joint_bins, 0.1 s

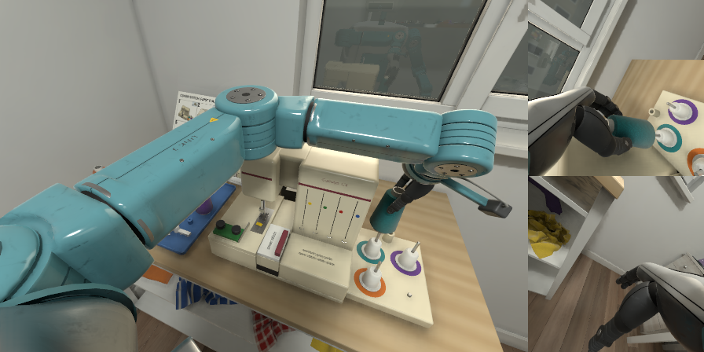R joints -23 38 1 114 20 -43 20, 341 -361 678, 0 0 -100, 100 0 0, 96, tips 15 -12 123, 21 106 124, 4 106 125. L joints 105 16 -92 86 56 -92 70, 596 90 1011, -2 24 -97, -100 -10 0, 37, tips 15 -21 124, 24 -73 125, 7 -73 125. Torso joints 272. Base. Head 43 37. Camera 146 59 1342, 59 54 -60, 68 -74 0

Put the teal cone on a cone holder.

128 128 128 128 128 128 128 255 128 128 128 128 128 128 128 128 128 128 128 128 128 128 128 128 59 128 128 128 128 128 128 128 128 128 128 128 128 128 128 128
